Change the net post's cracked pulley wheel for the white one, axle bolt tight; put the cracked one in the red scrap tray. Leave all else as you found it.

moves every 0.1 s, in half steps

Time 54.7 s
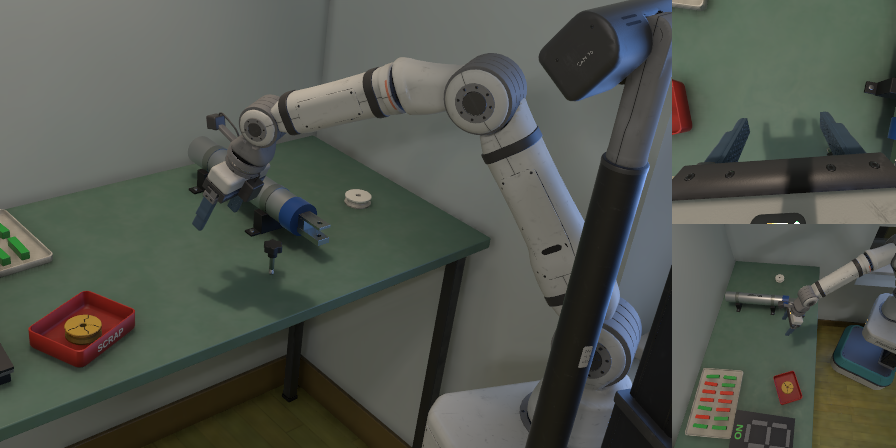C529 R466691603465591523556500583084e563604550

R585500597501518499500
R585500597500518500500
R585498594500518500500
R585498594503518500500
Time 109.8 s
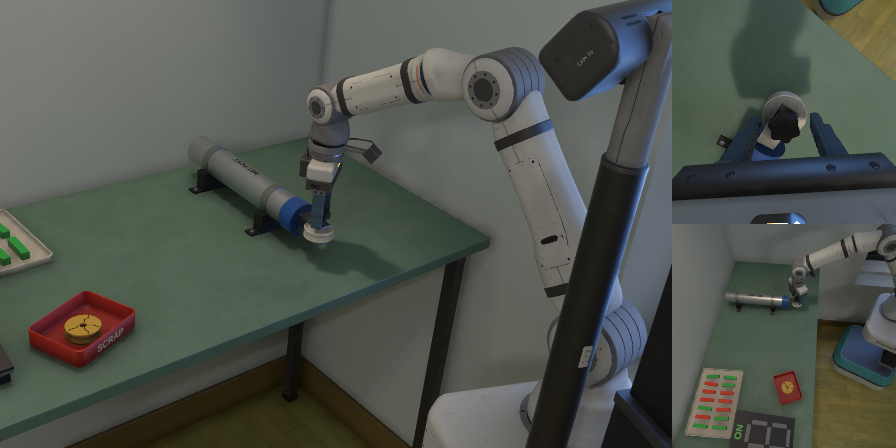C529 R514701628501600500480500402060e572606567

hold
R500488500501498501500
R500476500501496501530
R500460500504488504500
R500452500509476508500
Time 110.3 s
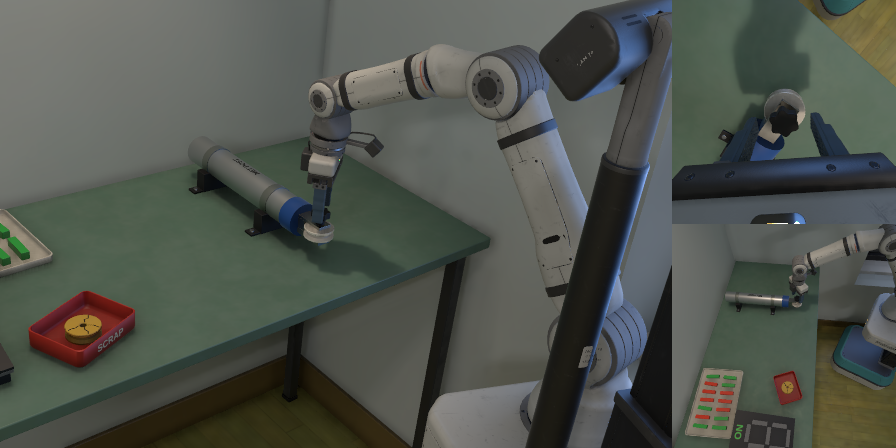C529 R513697628499600502484502401066e574605565

R500448500516462513500
R501448501520452514500
R500450500524446512500
R500452500526446511500
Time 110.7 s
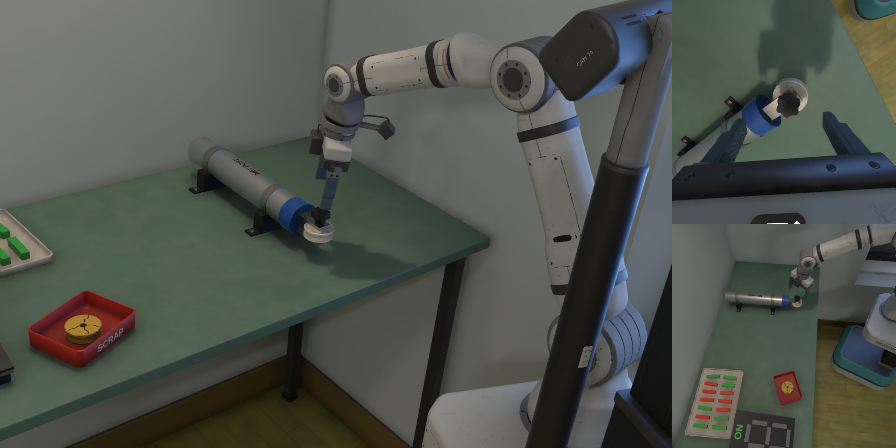C529 R514686628488598513515515402090e582598558

R500456500524450510500
R499462501523458508500
R500470500520468505500
R500476500517474503500
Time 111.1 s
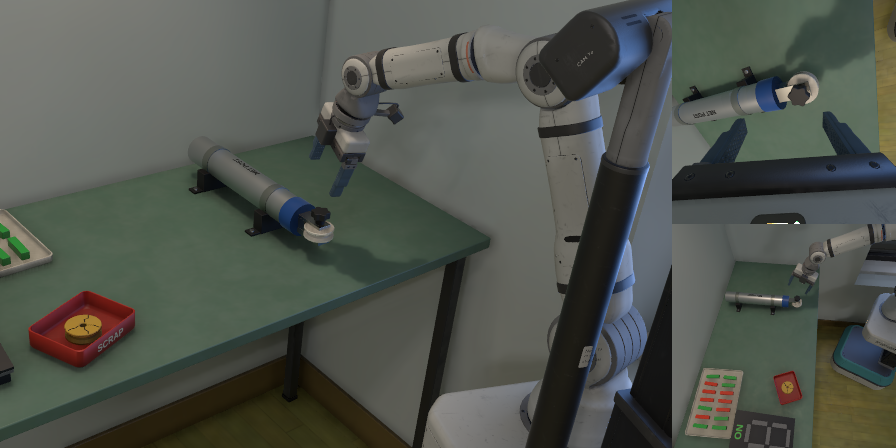C529 R513678628477594524543532415090e588593551

R500484500510482501500
R500490500506490500500
hold
hold
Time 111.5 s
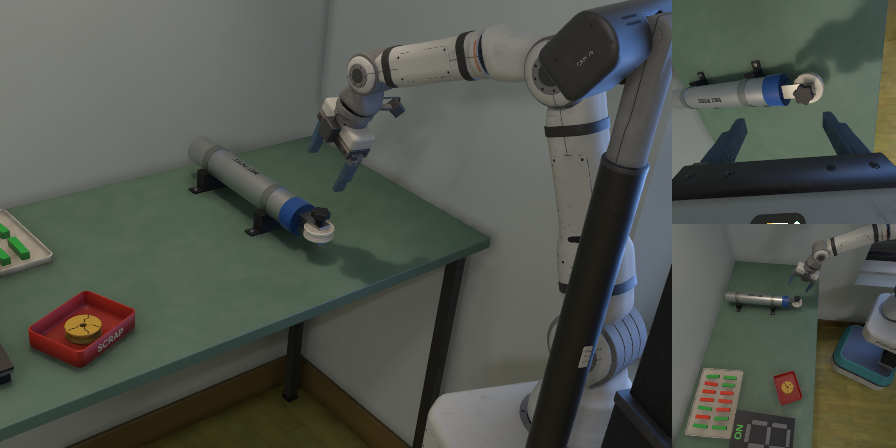C529 R513676628474593527550537422090e590592550

hold
hold
hold
hold
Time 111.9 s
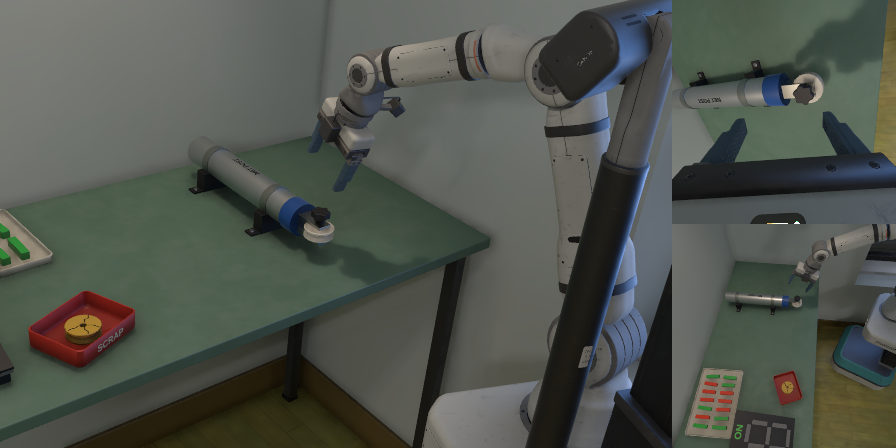C529 R513676628474593527550537422090e590592550

hold
hold
hold
hold
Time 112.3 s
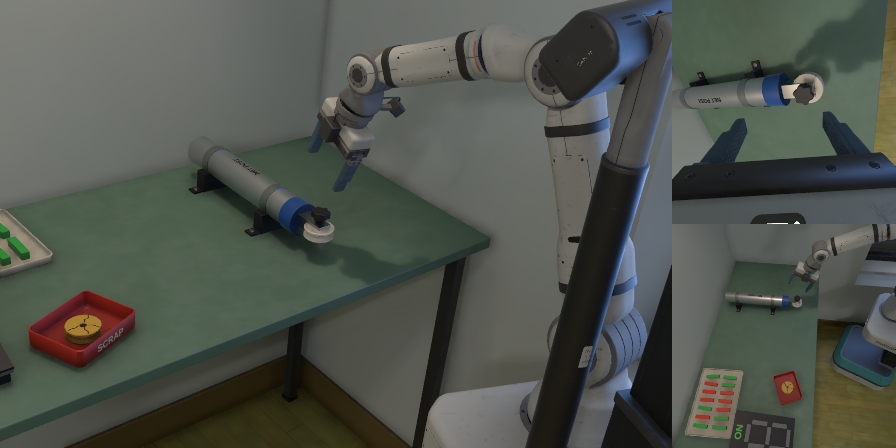C529 R513676628474593527550537422090e590592550

done
